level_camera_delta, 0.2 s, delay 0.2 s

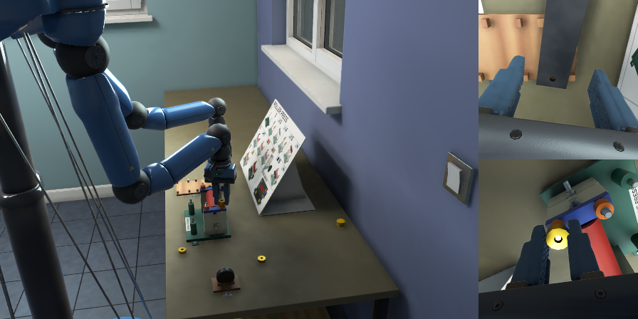R -80 735 1288, 0 100 0, -99 0 15, 23. L -103 763 1646, 0 100 0, 100 0 -4, 69. Base. Camera 868, -1 42 91, 100 3 0

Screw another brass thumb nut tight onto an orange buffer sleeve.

R501500501501512499494 L500500500 B500500500
